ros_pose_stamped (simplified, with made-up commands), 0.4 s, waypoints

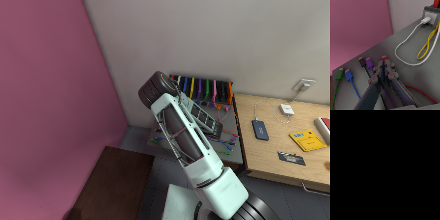R 446 229 23, 30 76 -57, 93 -36 0, 2. Base. Camera -5 154 697, 63 16 -76, 24 -97 0
pose: {position: {x: 0.4458, y: 0.2292, z: 0.0230}, orientation: {x: -0.732, y: -0.500, z: -0.383, w: 0.261}}
gripper: {position: 0.0018}
base: {forward: 0.0000, left: 0.0000, turn_left: 0.000}

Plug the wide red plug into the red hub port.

pose: {position: {x: 0.4488, y: 0.2449, z: 0.0458}, orientation: {x: -0.739, y: -0.494, z: -0.382, w: 0.252}}
gripper: {position: 0.0000}
base: {forward: -0.0001, left: 0.0000, turn_left: 0.000}
